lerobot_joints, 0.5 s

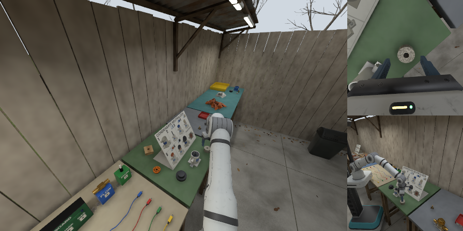R joints 28 60 63 0 57 -28, 677 -322 79, 0 0 -100, 0 -100 0, 76. Torso joints 589. Base. Camera 12 129 795, 84 -20 -51, -23 -97 0
{"j1.pos": 27.5, "j2.pos": 60.3, "j3.pos": 63.1, "j4.pos": 0.0, "j5.pos": 56.7, "j6.pos": -27.8, "grip.pos": 69, "t1.pos": 589.3, "forward.pos": 0.0, "left.pos": 0.0, "turn_left.pos": 0.0}

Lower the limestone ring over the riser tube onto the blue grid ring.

{"j1.pos": 27.8, "j2.pos": 63.8, "j3.pos": 62.3, "j4.pos": 0.0, "j5.pos": 53.9, "j6.pos": -28.1, "grip.pos": 69, "t1.pos": 589.3, "forward.pos": 0.0, "left.pos": 0.0, "turn_left.pos": 0.0}
